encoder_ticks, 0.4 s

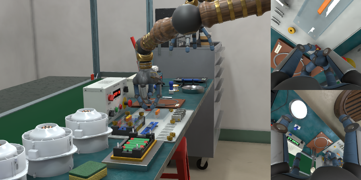R joints 64 89 -84 113 91 -96 -42, 621 -349 275, 0 0 -100, 0 100 0, 195, tips 0 -110 179, 109 0 179, 0 109 179, -109 0 179. L joints 14 79 -102 68 88 -76 -37, 761 -4 28, -6 -2 -100, 4 100 -2, 0, tips 0 -15 155, 15 1 179, 0 24 112, -16 0 180. Torso joints 291. Base. Camera 272 1627 426, 32 -93 -18, -95 -32 -3
2779,3059,1097,3329,3086,953,1573,195,0,-110,179,109,0,179,0,109,179,-109,0,179,2208,2951,884,2821,3045,1189,1625,0,0,-15,155,15,1,179,0,24,112,-16,0,180,291,0,0,2048

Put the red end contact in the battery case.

2779,3059,1097,3328,3086,953,1573,195,0,-110,179,109,0,179,0,109,179,-109,0,179,2207,2949,883,2820,3043,1190,1625,0,0,-18,151,11,1,176,0,26,112,-10,1,178,291,0,0,2048
